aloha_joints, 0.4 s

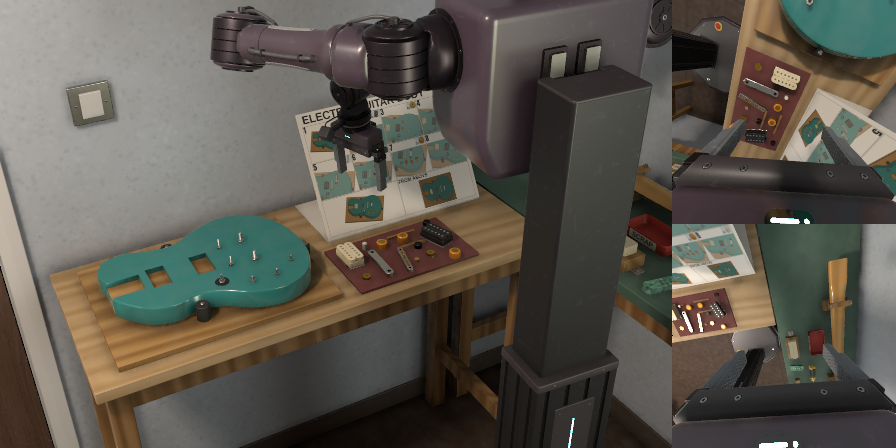R joints -12 120 15 124 -73 25 135, 378 -347 408, 0 0 -100, 0 -100 0, 110. L joints 87 38 -108 103 -65 -6 -96, 447 124 203, 2 -10 -99, 93 36 -1, 110. Torso joints 924. Base. Camera -990 733 1045, 80 -30 -52, -37 -93 -3
[1.513, 0.661, -1.893, 1.792, -1.129, -0.101, -1.670, 1.00, -0.206, 2.096, 0.265, 2.172, -1.281, 0.431, 2.362, 1.00, 0.924, 0.000, 0.000, 0.000]

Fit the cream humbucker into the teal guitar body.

[1.391, 0.700, -1.906, 1.754, -1.140, -0.214, -1.549, 1.00, -0.211, 2.096, 0.265, 2.172, -1.277, 0.428, 2.363, 1.00, 0.925, 0.000, 0.000, 0.000]
